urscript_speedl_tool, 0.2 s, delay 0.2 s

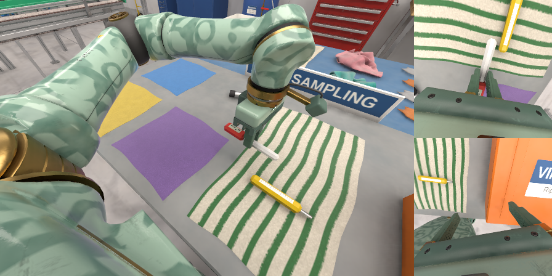R 308 167 -10, 0 100 0, 94 0 -35, 110. L 106 296 255, 1 100 1, -69 1 -72, 15. Base. Head 40 49. Camera 380, 0 75 66, 100 0 0

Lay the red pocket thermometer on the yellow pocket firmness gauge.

speedl(in_tool([0.000, 0.000, 0.000, 0.00, 0.00, 0.00]), a=5) # right
rq_move(0) # right
speedl(in_tool([0.165, 0.114, 0.020, -0.01, 0.00, -0.12]), a=5) # left
rq_move(234) # left
set_base([0.000, 0.000, 0.00])
set_head([0.00, 0.00])
